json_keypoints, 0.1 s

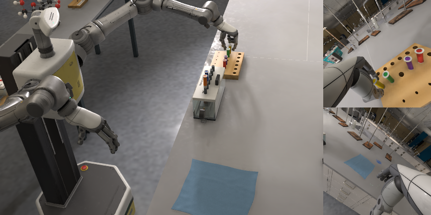R 520 -498 304, 0 0 -100, 100 0 0, 104, tips 9 -10 133, 25 112 135, 7 113 135, -11 113 131. L 773 566 60, 0 -1 -100, -100 0 0, 13, tips 15 -30 134, 16 -72 136, 7 -47 77, -11 -43 71. Base. Camera 1076 -1348 1184, -28 74 -61, 95 28 -9
{"right": {"points": [520.7, -497.5, 423.5, 458.6, -497.6, 303.6, 582.3, -497.5, 303.4], "thumb": [8.8, -10.0, 133.1], "index": [24.9, 112.3, 134.9], "middle": [6.5, 112.7, 135.3], "ring": [-11.4, 113.1, 131.3]}, "left": {"points": [773.2, 566.6, 180.4, 756.6, 565.9, 60.4, 789.8, 566.0, 60.4], "thumb": [15.1, -29.8, 134.4], "index": [16.2, -71.7, 135.5], "middle": [6.6, -46.7, 77.2], "ring": [-11.0, -43.1, 71.1]}, "base": [0.0, 0.0, 0.000]}

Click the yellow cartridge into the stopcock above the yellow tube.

{"right": {"points": [520.7, -497.8, 423.5, 458.6, -497.7, 303.6, 582.3, -497.6, 303.3]}, "left": {"points": [773.2, 566.7, 180.5, 756.9, 566.1, 60.5, 789.6, 566.1, 60.5], "thumb": [14.9, -29.9, 134.4], "index": [15.9, -71.4, 135.4], "middle": [6.8, -46.7, 79.5], "ring": [-11.0, -43.1, 71.2]}, "base": [0.2, -0.1, 0.000]}
